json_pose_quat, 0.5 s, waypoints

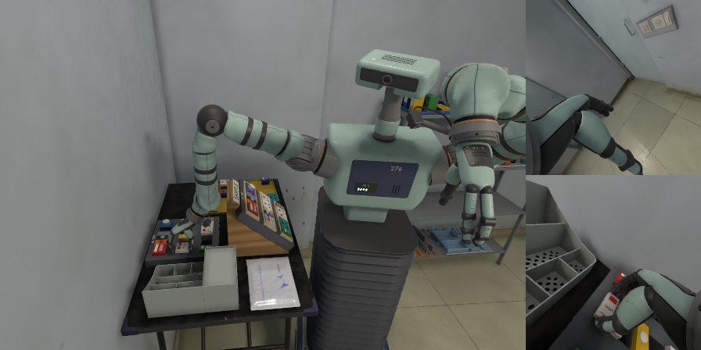R 173 -634 51, 17 3 -99, 24 -97 1, 39, tips 13 13 104, 17 64 105, 3 64 105. L 533 -5 503, 0 0 -100, -100 0 0, 81, tips 13 10 103, 18 -89 104, 3 -90 105. Base. Camera 956 -258 783, -88 -10 -47, -12 99 1
{"right": {"position": [0.173, -0.634, 0.051], "rotation": [0.004, -0.989, -0.123, -0.086], "gripper": 0.039, "thumb": [0.013, 0.013, 0.104], "index": [0.017, 0.064, 0.105], "middle": [0.003, 0.064, 0.105]}, "left": {"position": [0.533, -0.005, 0.503], "rotation": [0.001, 0.707, -0.707, 0.001], "gripper": 0.081, "thumb": [0.013, 0.010, 0.103], "index": [0.018, -0.089, 0.104], "middle": [0.003, -0.090, 0.105]}, "base": [0.000, 0.000, 0.000]}

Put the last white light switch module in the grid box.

{"right": {"position": [0.173, -0.634, 0.040], "rotation": [0.006, -0.989, -0.122, -0.085], "gripper": 0.024, "thumb": [0.017, 0.048, 0.092], "index": [0.017, 0.041, 0.098], "middle": [0.004, 0.052, 0.101]}, "left": {"position": [0.533, -0.006, 0.502], "rotation": [0.001, 0.707, -0.707, 0.000]}}
